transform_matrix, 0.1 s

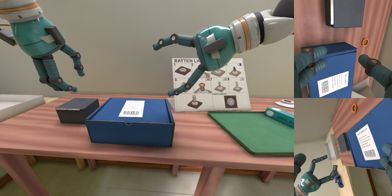R 495 -42 226, 48 77 -43, -23 -36 -90, 121, tips 0 -69 145, 12 69 146, -12 68 146. L 488 232 198, 50 -2 -87, 87 -4 50, 50, tips 0 34 145, 12 -33 146, -12 -33 146. Base. Head 2 22. Camera 201 3 256, 93 3 -38, 4 -100 0
right matrix: 0.850 -0.228 0.476 0.495 -0.527 -0.365 0.767 -0.042 -0.002 -0.903 -0.430 0.226; gripper: 0.121; thumb: 0.000 -0.069 0.145; index: 0.012 0.069 0.146; middle: -0.012 0.068 0.146
left matrix: 0.039 0.868 0.496 0.488 0.999 -0.036 -0.017 0.232 0.003 0.496 -0.868 0.198; gripper: 0.050; thumb: 0.000 0.034 0.145; index: 0.012 -0.033 0.146; middle: -0.012 -0.033 0.146
base: 0.000 0.000 0.000
head: 0.036 0.386

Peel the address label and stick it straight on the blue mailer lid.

right matrix: 0.851 -0.230 0.473 0.495 -0.526 -0.366 0.768 -0.044 -0.004 -0.902 -0.433 0.226; index: 0.012 0.068 0.146; middle: -0.012 0.068 0.147
left matrix: 0.038 0.869 0.494 0.489 0.999 -0.036 -0.015 0.235 0.004 0.494 -0.869 0.197; middle: -0.012 -0.034 0.146
